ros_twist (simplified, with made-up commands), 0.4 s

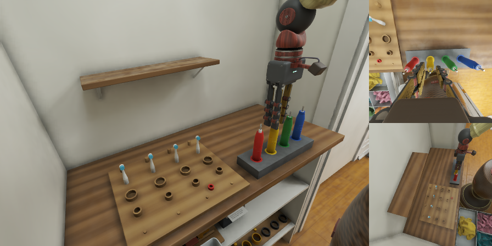R 426 -16 160, -1 0 -100, -18 -98 0, 33. Base. Camera 220 510 432, 70 -54 -47, -64 -76 -7

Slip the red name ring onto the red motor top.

twist: {linear: {x: 0.002, y: -0.001, z: 0.031}, angular: {x: 0.00, y: -0.01, z: 0.00}}
gripper: {position: 0.026}
cmd_vel: {linear: {x: 0.000, y: 0.000}, angular: {z: 0.000}}
